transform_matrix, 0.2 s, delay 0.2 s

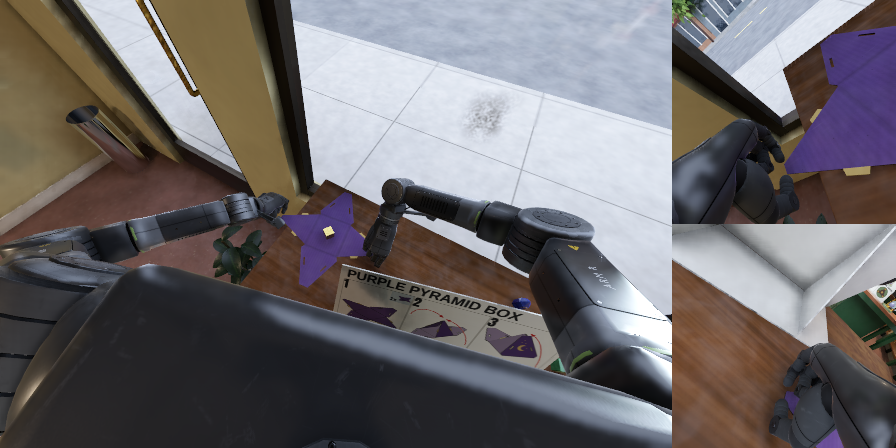R 334 -50 -4, -2 0 -100, -99 15 2, 8, tips 17 31 106, 18 64 108, 7 43 74, -10 40 66, -21 39 60. L 387 302 -6, 1 0 -100, -99 15 -1, 8, tips 17 -30 106, 18 -63 108, 6 -44 74, -10 -40 66, -22 -39 60. Base. Head 15 61. Camera 54 19 665, 46 12 -88, 25 -97 0
right matrix: -0.149 -0.989 -0.017 0.334 -0.989 0.149 0.002 -0.050 0.001 0.017 -1.000 -0.004; gripper: 0.008; thumb: 0.017 0.031 0.106; index: 0.018 0.064 0.108; middle: 0.007 0.043 0.074; ring: -0.010 0.040 0.066; little: -0.021 0.039 0.060
left matrix: -0.150 -0.989 0.012 0.387 -0.989 0.150 -0.001 0.302 -0.001 -0.012 -1.000 -0.006; gripper: 0.008; thumb: 0.017 -0.030 0.106; index: 0.018 -0.063 0.108; middle: 0.006 -0.044 0.074; ring: -0.010 -0.040 0.066; little: -0.022 -0.039 0.060
base: 0.000 0.000 0.000
head: 0.256 1.070

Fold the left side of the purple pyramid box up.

right matrix: -0.150 -0.989 -0.015 0.333 -0.989 0.150 0.003 -0.051 0.000 0.016 -1.000 -0.009; gripper: 0.009; thumb: 0.017 0.031 0.107; middle: 0.006 0.043 0.073; ring: -0.010 0.040 0.067; little: -0.021 0.039 0.059
left matrix: -0.150 -0.989 0.012 0.386 -0.989 0.150 0.000 0.302 -0.002 -0.012 -1.000 -0.009; gripper: 0.009; little: -0.021 -0.039 0.060
